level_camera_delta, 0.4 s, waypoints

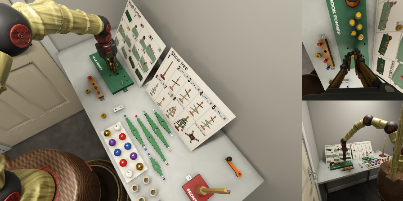R -213 784 611, -1 100 -1, 89 1 45, 9. Base. Camera 877, 1 89 46, 100 -1 0

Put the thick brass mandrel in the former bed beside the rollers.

R517519509501500499491 B500500500
